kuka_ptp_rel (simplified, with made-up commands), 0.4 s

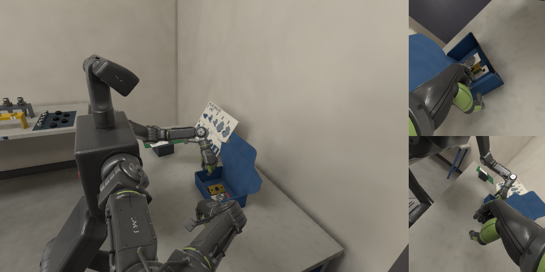R joints 47 99 -61 131 131 -52 -71, 265 -255 966, 1 17 -99, 10 98 17, 31, tips 15 24 124, 21 70 125, 4 70 125, -12 70 122, -28 72 109. L joints 46 33 -45 86 84 -80 -56, 478 125 858, 0 0 -100, 2 100 0, 17, tips 17 -25 106, 17 -70 107, 7 -43 71, -10 -41 63, -22 -40 57. Torso joints 428. Base. Camera 9 -707 1569, 42 79 -45, 89 -45 5

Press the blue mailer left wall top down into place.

R: PTP_REL {A1 0.00, A2 0.11, A3 -0.03, A4 0.10, A5 0.03, A6 0.06, A7 -0.05}
R: GRIP(31.0)
L: PTP_REL {A1 1.37, A2 0.45, A3 0.58, A4 1.58, A5 0.74, A6 -1.59, A7 1.91}
L: GRIP(16.9)
L: SET_middle({middle_x -0.4, middle_y -0.1, middle_z 1.0})
L: SET_ring({ring_x 0.0, ring_y 0.3, ring_z 1.4})
L: SET_little({little_x 1.0, little_y 0.2, little_z 1.2})
